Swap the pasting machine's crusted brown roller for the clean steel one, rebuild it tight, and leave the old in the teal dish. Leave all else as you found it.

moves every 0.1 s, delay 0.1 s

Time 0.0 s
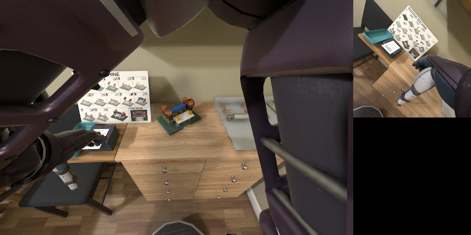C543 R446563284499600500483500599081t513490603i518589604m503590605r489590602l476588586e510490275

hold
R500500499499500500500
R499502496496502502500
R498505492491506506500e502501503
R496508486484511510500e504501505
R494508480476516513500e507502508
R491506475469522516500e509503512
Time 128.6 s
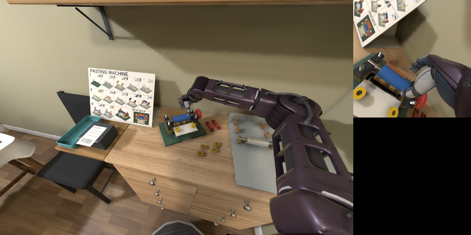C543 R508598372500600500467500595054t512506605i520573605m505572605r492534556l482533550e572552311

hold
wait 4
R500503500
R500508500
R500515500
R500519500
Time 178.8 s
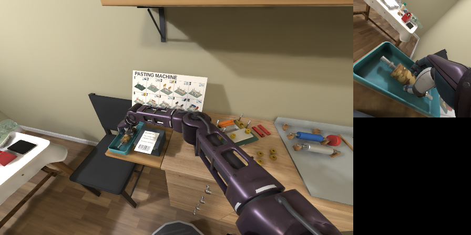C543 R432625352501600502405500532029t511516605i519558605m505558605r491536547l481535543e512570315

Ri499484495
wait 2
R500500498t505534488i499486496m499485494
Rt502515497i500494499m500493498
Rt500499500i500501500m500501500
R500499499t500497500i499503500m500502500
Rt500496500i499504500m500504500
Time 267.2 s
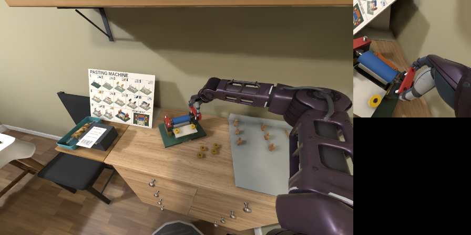C543 R520600374500600500467500595071t512498605i520581605m505581605r492535547l482535543e578545307

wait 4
R499500499
R499502498501499500500
R499504498501499499500
R499505498
R499505499
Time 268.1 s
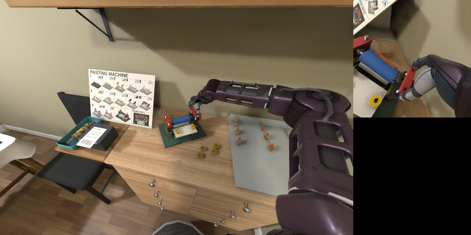C543 R520601374500600501467499594071t512498605i520581605m505581605r492535547l482535543e578546307

R499505499
R499505499
R499505499
R499505499
R499505499
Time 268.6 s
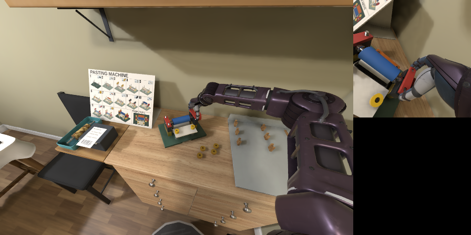C543 R520604374501600501467500594071t512498605i520581605m505581605r492535547l482535543e577547308

R499505498
R499505498
R499503499
hold
R499500499
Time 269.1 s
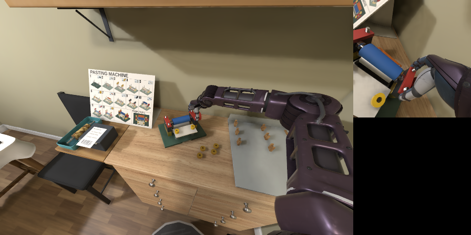C543 R520607374501600501467499594071t512498604i520581605m505581605r492535547l482535543e577549308

hold
Rt502523500i499488501m501488499r499501500
Rt501518501i499491501m501491500
Rt500506501i500497501m500497500r501500500
Rt500499500i500501500m499501500r501499500
Rt500497500i500503500m499503500
Rt500496500i500505500m500505500
Rt501493499i500507499m500507500r499500503l500500501
Rt501496499i500504499r499499503l500498505
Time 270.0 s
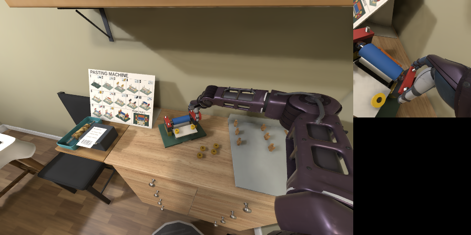C543 R520607374501600501467500594081t512493604i520586605m505586605r492535547l482535543e577549308

Rr500499506
Rl500500502
Rr500500504l501500501
Rl501500502
hold
Rr500500501
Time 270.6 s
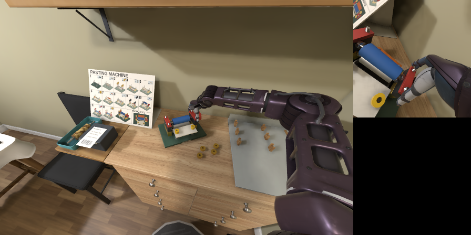C543 R520607374501600501467499594081t512490603i520588605m505590605r492534555l482533549e577549308

Rl500500501
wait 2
R499494499
R499488498
R500480496
R501476492500498500500
R503481483500491500500
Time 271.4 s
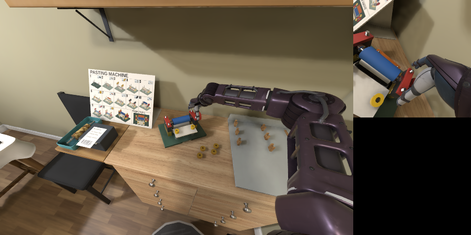C543 R520603374501600501467499594081t512490603i520588605m505590605r492534556l482533550e578547307

R505490472500485500500e522496483
R507496465500481500500e526499479
R508498463500480500500e525500478
R507500462499480500500
R507500462499480500500
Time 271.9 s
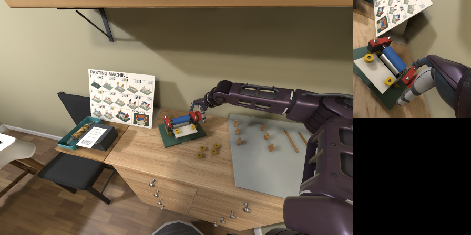C543 R523598361501600502445499583081t512490603i520588605m505590605r492534556l482533550e588545299

R507500462499480501500
R507500463499480501500
R507502464499480500500
R506505467499481500500
R505514474499485500500
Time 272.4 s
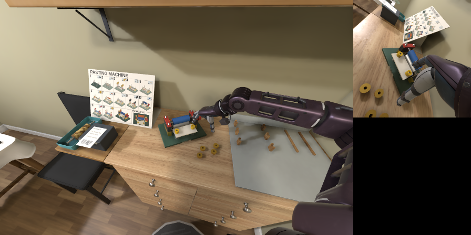C543 R527598343500600501420499560081t512490603i520588605m505590605r492534556l482533550e598548288

R503524481499491500500
R502535489
R500540495e499510502
R499538499500499500500e497508505
R498531500
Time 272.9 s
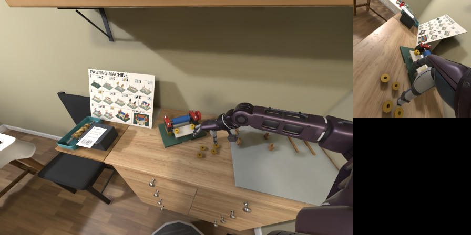C543 R529611335500600500412500548081t512490603i520588605m505590605r492534556l482533550e601553285

R499522500
R500513499
R499506499
hold
hold
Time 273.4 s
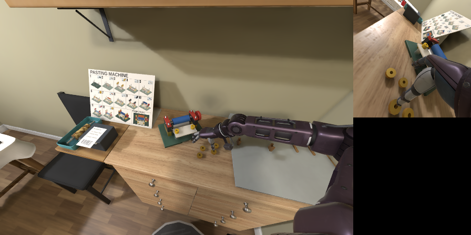C543 R529621335499600500412500547081t512490603i520588605m505590605r492534556l482533550e600556287

hold
hold
hold
R499499500
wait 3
Rm500499500
Ri498501500m499485499
Ri495501499m499460487
Ri494501499m500455471
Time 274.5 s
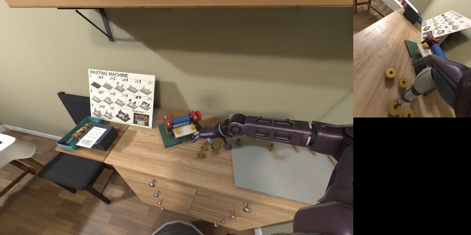C543 R529621335499600500412500547081t512490603i518588605m504579605r492534556l482533550e599556287

Rm501467462
Rm501486471
Ri499500500
Rm500499495
hold
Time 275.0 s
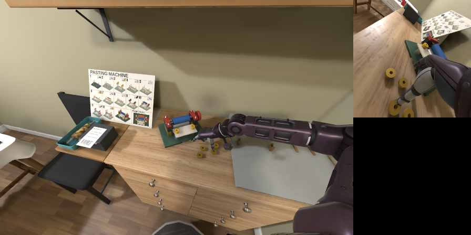C543 R529621335499600500412500547061t512490603i513589604m505537563r492534556l482533550e599556287

R500502499t500511501i500483502
R501507499
R501512499500500499500t500514500i500486500
R500515499t500511500i500490500
R500514498t500512500i500496500
R500511499t500507500i500496500
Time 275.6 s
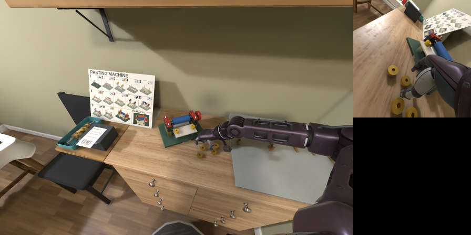C543 R530626335500600500412500547035t513505604i513570605m505537562r492534556l482533550e599557288

R500508499t500504500
Ri500496500
Rt501509499i501489499m500500498r500500498l500500499
Rt500504500i500495500m501500500r500500499l500499500
Rt501510498i501491498m500500498r500500498l500500498
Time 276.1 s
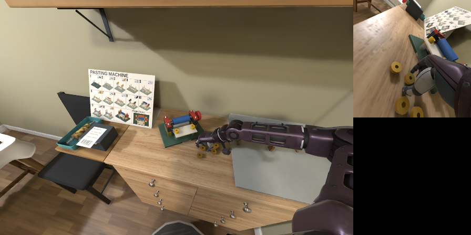C543 R530629335500600500412500547022t513514604i513562605m505537562r492534555l482533550e599559288

Rt499507500i499497500m500500501r500500501l500500501
Rt499502501
Rt500501500i500499500l500500501
Rt501508498i501490497m500500499r500500499l500500498
Rt502516495i503483495m500500497r500500497l501500498
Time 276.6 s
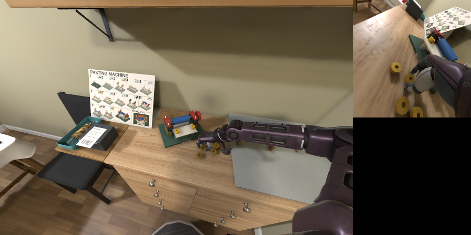C543 R530629335500600500412500547013t513521604i513557605m505536562r492534555l482533550e599559288

Rt502517494i503483494l501500498
Rt502519494i503482494m500500497r500500498l501501498
Rm500500497r500500498
Ri501482494r500500498l500500498
Rm500500497r500500498l500500498
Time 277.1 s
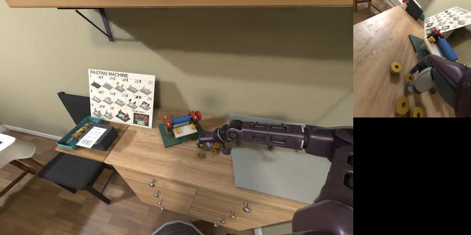C543 R530629335500600500412500547010t513523604i515555605m505537557r492534552l483534547e599559288

R499498499
R499494499m500500498r500500498l500500498
R499487499
R499476499m500501498r500501498l500501499
R499465499
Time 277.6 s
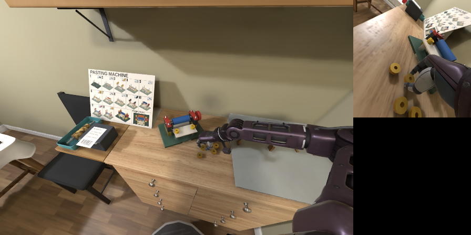C543 R530627334500600500412500547011t512523604i513555605m505537554r492534549l482533544e599558287

R498455500
R498450499e504483492
R496453500r499501499l500501499
R493461502500499500500
R488473505500494500500
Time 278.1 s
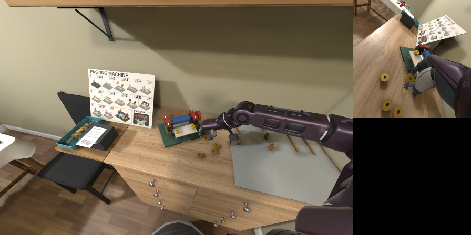C543 R529605335500600500412500547011t512523604i513555605m505537553r492535548l482535543e601551284

R484482507500489500500
R479491510500484500500
R475495512500481500500
R472499513500480500500
R471499513500481500500
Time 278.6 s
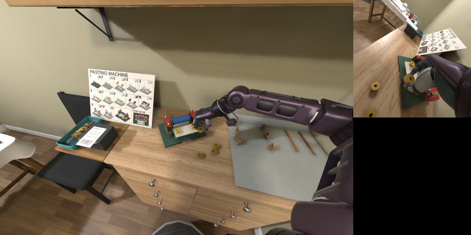C543 R521597339500600500404500528011t512523604i513555605m505537553r491536547l482535543e595548293

R470500513500481500500
R470500512500480500500
R471500512501480500500e468502525
R471500513501480500500e465502524
R471499513501481500500e462502523
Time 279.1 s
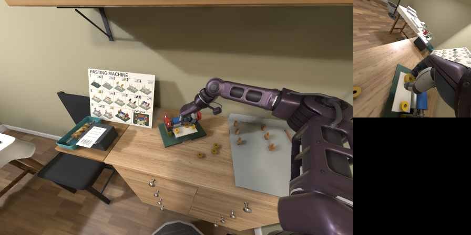C543 R507597345500600500400500494011t512523604i513555605m505537553r491536547l482535543e580549306

R471499512500481500500
R471499512501480500500
R472501512501480500500
R474503512501482500500e455502514
R478505509500485500500e459499510
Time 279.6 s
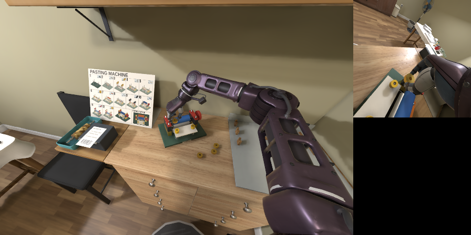C543 R493597352500600500408500460011t512523604i513555605m505537553r491536547l482535543e559551317

R485506505500490500500e471499506
R493507501
R498505500
hold
hold
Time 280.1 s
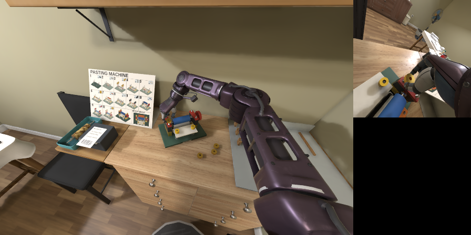C543 R487601355500600500415500447011t512523604i513555605m505537553r491536547l482535543e547552319

hold
hold
hold
hold
R500500498
R501501497499500499500
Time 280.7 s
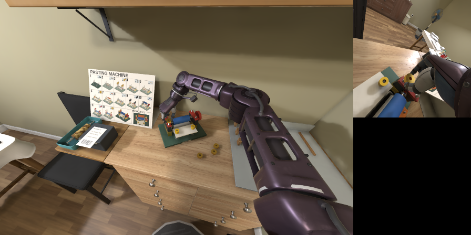C543 R487601355500600500415500447011t512523604i513555605m505537553r491536547l482535543e547552319

R501502497
R500504497499499499500
R499505498
R499504499
R499499499
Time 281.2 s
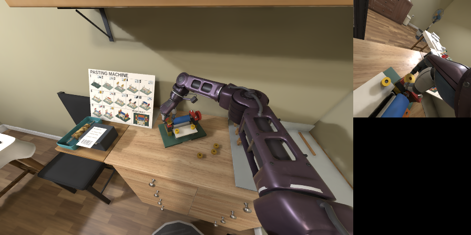C543 R488602355501600499416500446011t513522604i513554605m505537553r491536547l482535543e547553320

hold
hold
hold
hold
hold
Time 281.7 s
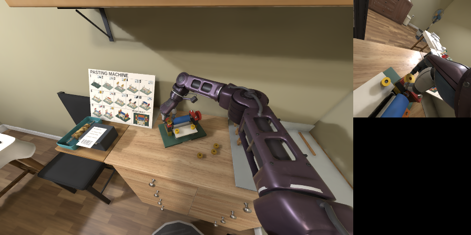C543 R488602355501600498416500446011t513523604i513555605m505537553r491536547l482535543e547553320

R499498499
R499497499
R499496499
R499496499
hold
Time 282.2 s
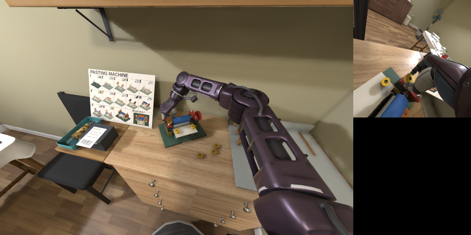C543 R488601355501600498416500446011t513523604i513555605m505537553r491536547l482535543e547552319

R499498499
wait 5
R499499498
hold
hold
hold
hold
R499500498
hold
hold
hold
R500500499
R500502500499501500500
